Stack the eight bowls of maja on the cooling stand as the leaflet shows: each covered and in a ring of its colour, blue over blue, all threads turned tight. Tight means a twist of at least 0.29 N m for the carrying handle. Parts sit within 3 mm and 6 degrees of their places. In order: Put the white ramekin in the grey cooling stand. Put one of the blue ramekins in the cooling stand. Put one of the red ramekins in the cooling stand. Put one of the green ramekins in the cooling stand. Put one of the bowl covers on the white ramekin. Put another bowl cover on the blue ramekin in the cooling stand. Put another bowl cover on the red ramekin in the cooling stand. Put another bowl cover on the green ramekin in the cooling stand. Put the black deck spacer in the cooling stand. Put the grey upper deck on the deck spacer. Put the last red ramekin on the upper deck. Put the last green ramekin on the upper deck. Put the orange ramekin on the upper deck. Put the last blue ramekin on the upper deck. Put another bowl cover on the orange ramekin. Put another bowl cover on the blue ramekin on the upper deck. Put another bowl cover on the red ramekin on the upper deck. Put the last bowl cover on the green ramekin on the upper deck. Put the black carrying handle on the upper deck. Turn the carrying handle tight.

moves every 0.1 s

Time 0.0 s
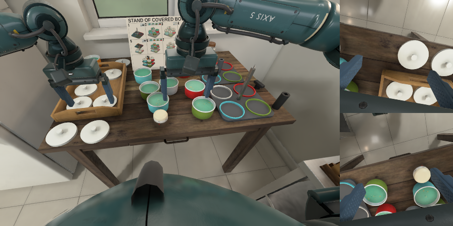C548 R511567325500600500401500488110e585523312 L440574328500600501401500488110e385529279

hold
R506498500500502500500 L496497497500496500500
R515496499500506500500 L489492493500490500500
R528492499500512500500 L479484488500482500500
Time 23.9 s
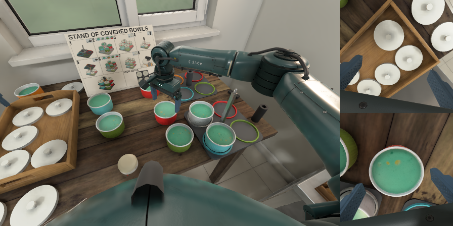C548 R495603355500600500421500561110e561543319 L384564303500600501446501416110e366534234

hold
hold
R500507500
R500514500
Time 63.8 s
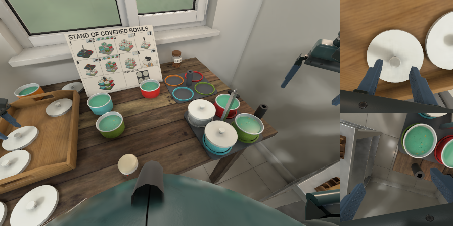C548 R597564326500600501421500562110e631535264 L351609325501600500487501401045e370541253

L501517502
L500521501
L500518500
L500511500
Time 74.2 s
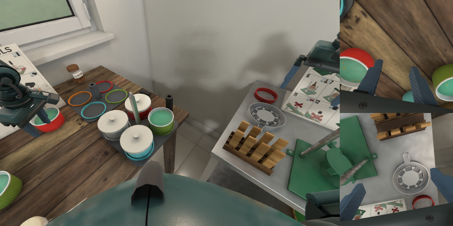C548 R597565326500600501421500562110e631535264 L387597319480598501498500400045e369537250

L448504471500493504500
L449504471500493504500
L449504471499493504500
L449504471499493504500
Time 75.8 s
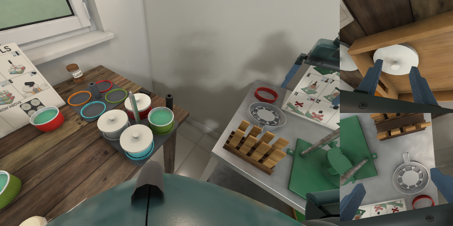C548 R597564326500600501421500562110e631535264 L302603269462592486537500407045e366539218

L475513486499497502500
L489513495
L497507499500500501500
hold
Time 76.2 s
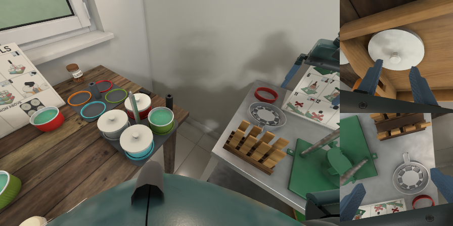C548 R597564326500600501421500562110e631535264 L295607265461591484539500408045e366540221

hold
hold
L496509500
L493519499
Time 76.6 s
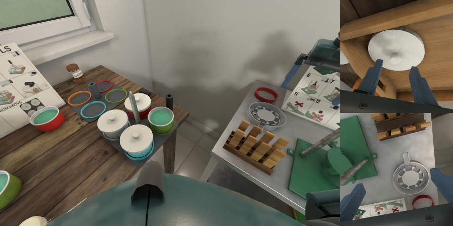C547 R597564326500600501421500562110e631535264 L295608265461591484539501408045e366540221

L491523498
L492519498
L495511498
hold
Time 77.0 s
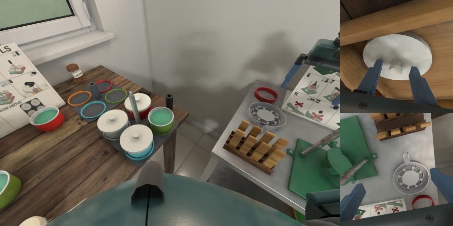C548 R597564326500600501421500562110e631535264 L292616264461591484539500408045e366540226

hold
L500499500500500501467
hold
hold
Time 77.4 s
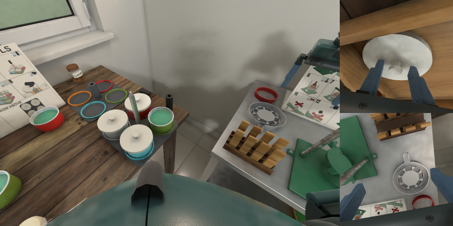C548 R597564326500600501421500562110e631535264 L292616264460590484539501408041e366540226

hold
hold
hold
L500499500
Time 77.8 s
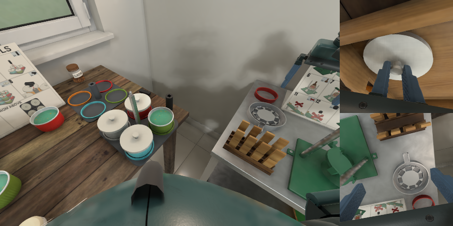C548 R597564326500600501421500562110e631535264 L292616264460590484539501408020e366540226

L500490500
L501478501500500499490
L507464502500501499500
L517459504500502500500
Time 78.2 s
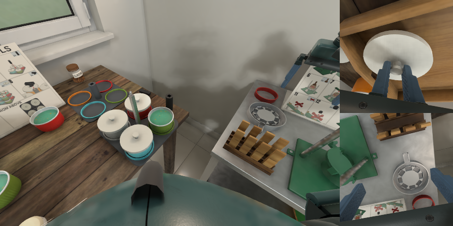C548 R597564326500600501421500562110e631535264 L293608265461591484539500408020e366540222

L533469508500504500500
L547485512500506500500e506504474
L555495515500507500500e505505476
L557498516500507500500e504504482
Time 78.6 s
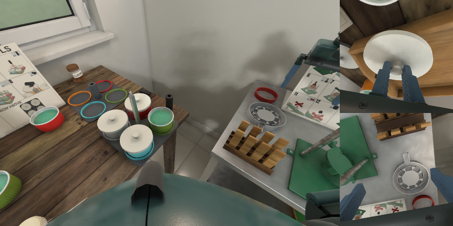C548 R597564326500600501421500562110e631535264 L313599270459590488530501405020e368540211

L558498515499507499500e503501488
L558498515499507499500e502501493
L558498515500507499500e501500497
L558499515500507499500e500501501
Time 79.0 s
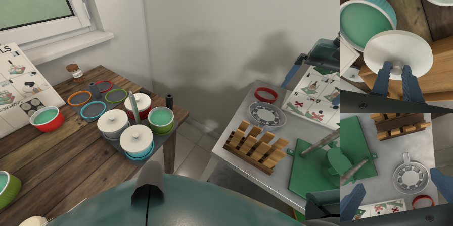C548 R597564327500600501421500562110e631535264 L336597276458590492520501402020e369541207

L558499515500508499500
L558498516500508499500
L558498515499507499500
L558498515499507499500
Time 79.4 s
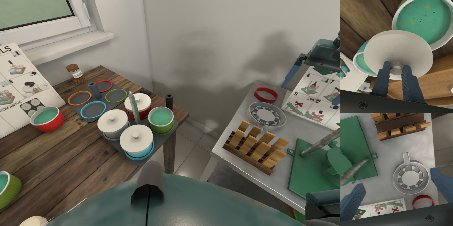C547 R597564326500600501421500562110e631535264 L357596282457590496511501401020e368540211

L558499515500507499500
L558499515500508499500
L557498515500508499500
L557497515499507500500
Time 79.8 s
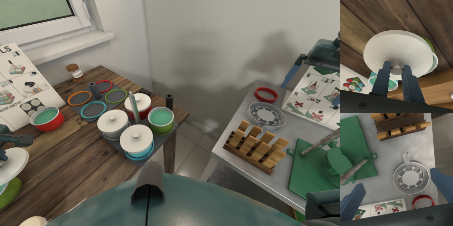C548 R597564326500600501421500562110e631535264 L383595289457590501499501400020e366539224

L557497515500507500500
Re499500500 L558497515500507499500e506493558
L557498515500507499500e511492560
L556497515500508500500e517492562
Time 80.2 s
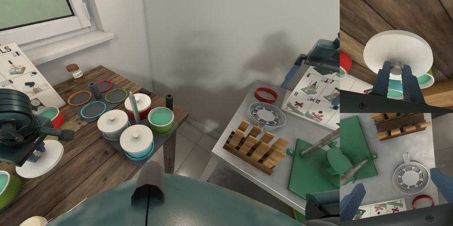C548 R597564326500600501421500562110e631535264 L407594296458590505489501401020e368536248

L556498515500508500500e523495562
L557497515500507500500e531494563
L557497515499507499500e538485560
L557497515500508499500e544476555
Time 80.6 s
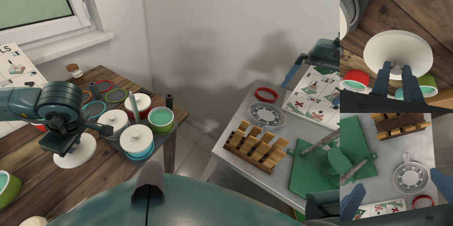C548 R597564326500600501421500562110e631535264 L431593302458590509478500402020e380533274

L556497516500508499500e549479549
L557497515500507499500e551481543
L557497515500507499500e554483537
L556496515500508500500e553487531
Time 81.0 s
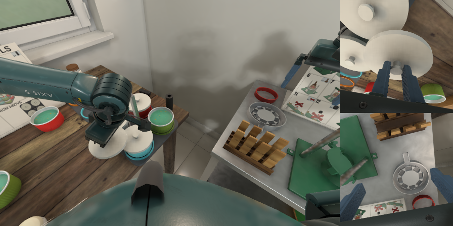C548 R597564326500600501421500562110e631535264 L455592308460591514468500405020e402524293

L556497515500508500500
L557497515500508500500
L557497515500507499500
L557497516501507499500
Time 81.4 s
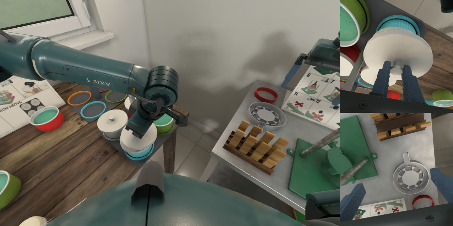C548 R597564326500600501421500562110e631535264 L478590315461591517458499409020e424523302

L555497519501508499500
L550497525500509500500
L530498539500510499500
L509500550500510499500
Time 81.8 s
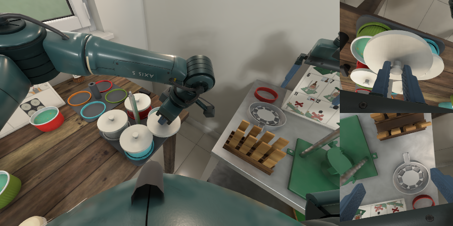C547 R597564326500600501421500562110e631535264 L495589327464591522447500415020e442524305

L492505554501508499500
L486511549501507500500
L487517532501505500500
L492519515
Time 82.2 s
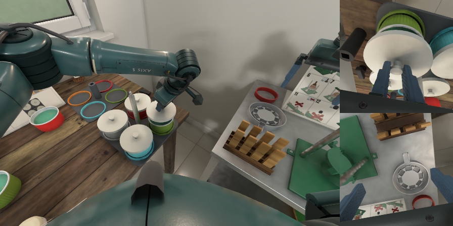C548 R597564326500600501421500562110e631535264 L491594343466591525440500420020e441527305

L496513504
hold
hold
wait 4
L499500501
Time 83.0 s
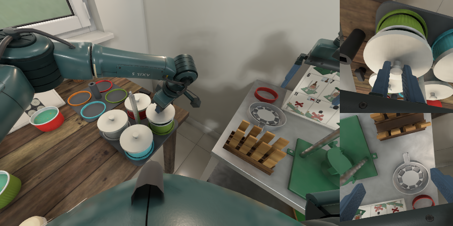C548 R597564326500600501421500562110e631535264 L490596344466591525440500420020e440529306

hold
hold
hold
L501505498
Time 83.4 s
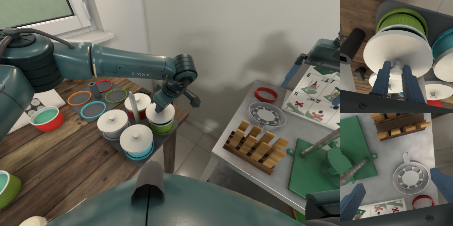C548 R597564326500600501421500562110e631535264 L490596344466591525440500420020e440529306

L501509497501500501500
L501511498
L501509499
L500508500
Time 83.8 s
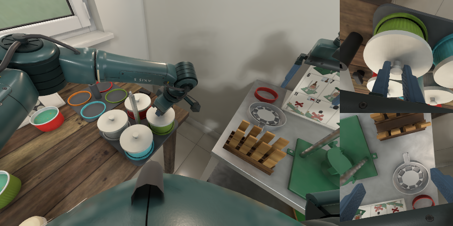C548 R597564326500600501421500562110e631535264 L491601343465590526440500420020e441531306

L500507500
L500505500
hold
hold
L500500500
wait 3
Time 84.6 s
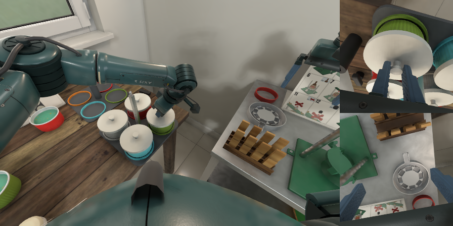C548 R597564326500600501421500562110e631535264 L490602343466590526440501420020e441532306

L500500500500500500516
hold
hold
hold
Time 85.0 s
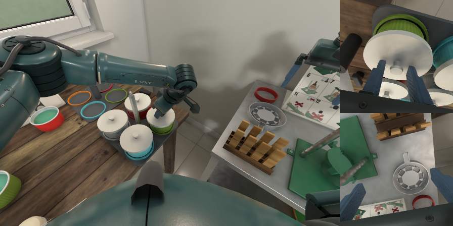C548 R597564326500600501421500562110e631535264 L490602343465590526440501420036e441532306

L500496500
L500487500499499499500
L500480503497497496500
L501480508492491488500
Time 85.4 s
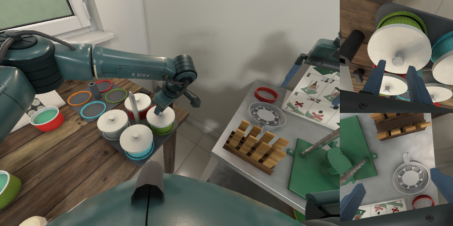C547 R597564326500600501421500562110e631535264 L491596344469592523443500418036e440530306

L501484513489485482500
L501492516488483478500
L502496517489482477522
L503498518490482476500
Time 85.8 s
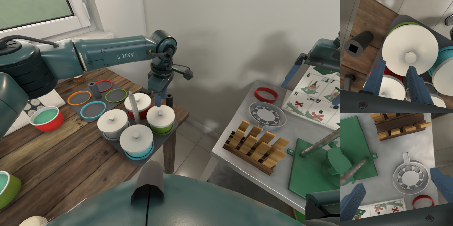C548 R597564326500600501421500562110e631535264 L491592351496600502465501406041e434533305

L504498518492483475500
L503497519493483475500
L503497520495482474500
L504496521497482474500
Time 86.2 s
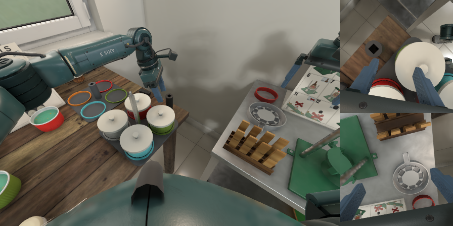C548 R597564326500600501421500562110e631535264 L492591358528596496486500401058e426541304

L503498522498483474500
L503503522500483475500
L502509519501485479500
L501514512501490486500
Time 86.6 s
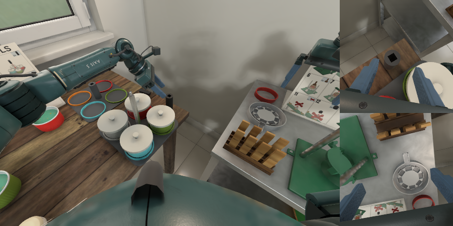C548 R597564326500600501421500562110e631535264 L493592366559580506510500401058e419551301

L501514506501495493500
L501509502
hold
L500500500
hold
L502502500
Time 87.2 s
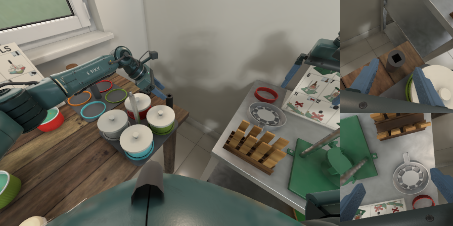C548 R597564326500600501421500562110e631535264 L493596368564577509515500401058e418554300

L506507501
L511513501
L515518502500501500500
L515519502
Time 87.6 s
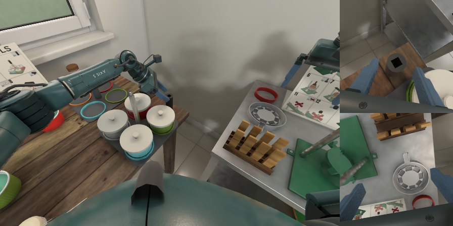C548 R597564326500600501421500562110e631535264 L497601369564577509514500401058e422557301

L513516502
L509511501501500500500
hold
hold
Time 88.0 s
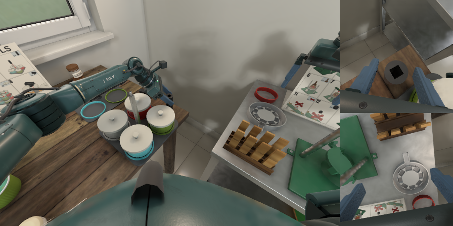C548 R597564326500600501421500562110e631535264 L501606369564576509513501401058e426559301

hold
L500500501500500500466
hold
hold
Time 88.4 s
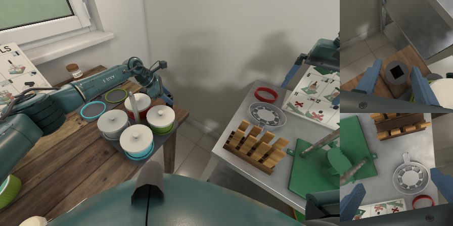C548 R597564326500600501421500562110e631535264 L501606369564576509514501401044e426559301

hold
hold
hold
L500496500
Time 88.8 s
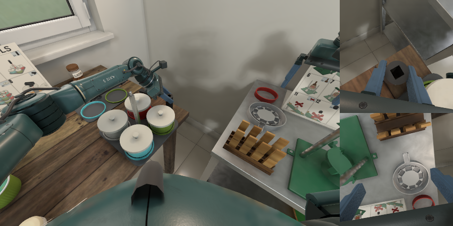C548 R597564326500600501421500562110e631535264 L501606369564576509514501401033e426559301

L500486500
L499472499
L497458497
L494448494500499499500
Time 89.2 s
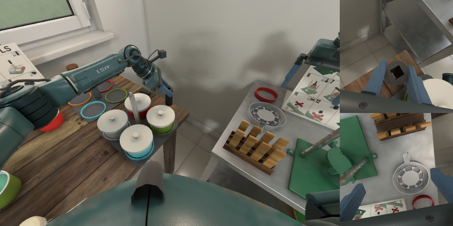C548 R597564326500600501421500562110e631535264 L501593368564576510514501401033e423554302

L488446490
L483448485500499500500
L478452480500499500500
L475454476499498500500
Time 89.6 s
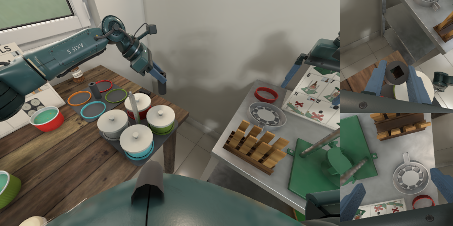C548 R597564326500600501421500562110e631535264 L493572361564576511516501401033e412544300

L473456475
L472457474499499500500
L471458474500498500500
L469463472500498500500
